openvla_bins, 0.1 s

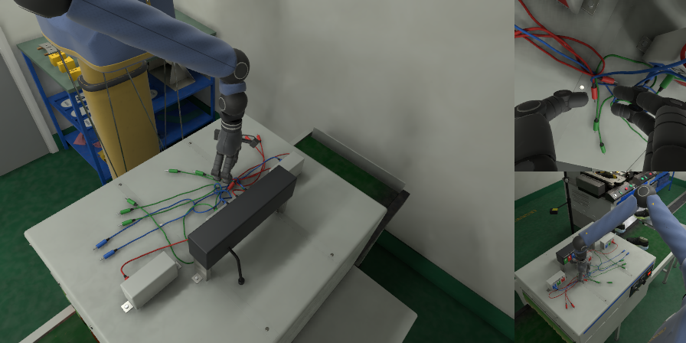R -95 3 1113, -11 74 66, -28 62 -74, 36, tips 0 -30 159, 15 28 160, -15 28 160. Base. Camera 887, 9 -66 -74

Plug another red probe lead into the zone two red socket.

128 128 128 128 128 128 61 128 128 128 128 128 128 128 128 128 128 128 128
